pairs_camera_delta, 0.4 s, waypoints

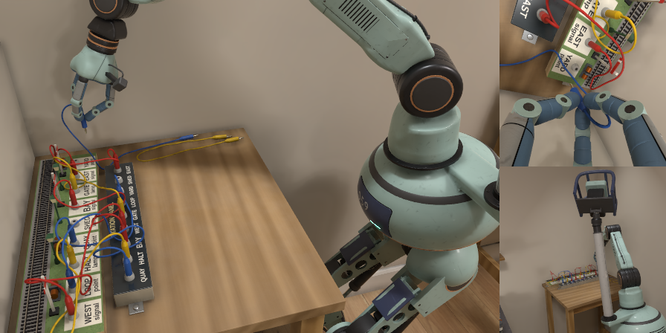R -359 -113 1002, -39 83 39, -88 -20 -44, 6, tips 0 -12 146, 8 4 146, -9 5 146. Base. Camera 612, 0 -83 -55

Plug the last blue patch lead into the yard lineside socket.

position x=-32 y=+43 z=+15 rotation rx=-0.5 ry=-1.0 rz=+1.5 grip=-6 thumb thumb_x=+0 thumb_y=+10 thumb_z=-5 index index_x=-15 index_y=-8 index_z=-9 middle middle_x=+16 middle_y=-8 middle_z=-10 | base forward=+0 left=+0 turn_left=+0.0
